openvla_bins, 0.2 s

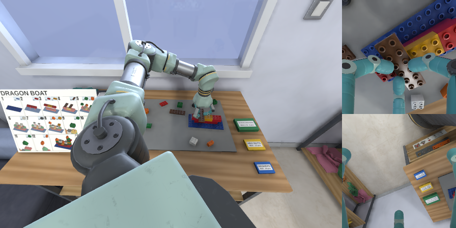R 424 163 157, 0 69 72, -51 -62 60, 142, tips 0 -82 147, 71 41 147, -71 41 147. L 159 3 752, 3 68 74, 99 8 -11, 22, tips 0 23 133, 14 -9 133, -15 -9 133. Base. Head 59 46. Camera 610, 0 -69 -72

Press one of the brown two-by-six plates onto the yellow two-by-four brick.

128 128 128 128 128 128 255 128 128 128 128 128 128 128 128 128 128 129 128 128 128 128 13 128 128 128 128 128 128 128 128 128 128 128 128 128 128
